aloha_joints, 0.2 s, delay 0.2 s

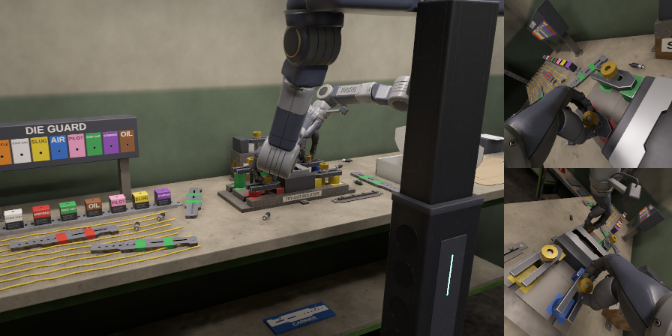R joints 21 59 -63 40 88 -81 -92, 561 -119 110, 0 0 -100, -19 98 0, 26, tips 15 27 125, 24 68 126, 6 68 126, -10 40 66, -21 39 60. L joints 0 23 -45 82 -21 -108 100, 457 106 90, 0 0 -100, -45 -89 -1, 27, tips 15 -25 125, 24 -66 125, 7 -67 126, -10 -41 66, -22 -39 60. Torso joints 742. Base. Camera -778 804 518, 85 -45 -27, -46 -89 1
[0.003, 0.410, -0.794, 1.438, -0.360, -1.889, 1.741, 0.28, 0.015, -0.025, 0.125, 0.024, -0.066, 0.125, 0.007, -0.067, 0.126, -0.010, -0.041, 0.066, -0.022, -0.039, 0.060, 0.366, 1.029, -1.102, 0.697, 1.539, -1.418, -1.613, 0.27, 0.015, 0.027, 0.125, 0.024, 0.068, 0.126, 0.006, 0.068, 0.126, -0.010, 0.040, 0.066, -0.021, 0.039, 0.060, 0.742, 0.000, 0.000, 0.000]

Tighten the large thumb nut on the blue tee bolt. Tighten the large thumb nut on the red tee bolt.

[0.292, 0.192, -0.912, 1.664, -0.434, -1.514, 1.134, 0.09, 0.016, -0.041, 0.120, 0.023, -0.059, 0.123, 0.006, -0.058, 0.123, -0.010, -0.041, 0.063, -0.021, -0.039, 0.057, 0.596, 0.883, -1.191, 1.090, 1.321, -1.124, -0.980, 0.09, 0.017, 0.047, 0.119, 0.022, 0.056, 0.122, 0.005, 0.059, 0.122, -0.010, 0.040, 0.062, -0.020, 0.039, 0.056, 0.743, 0.000, 0.000, 0.000]
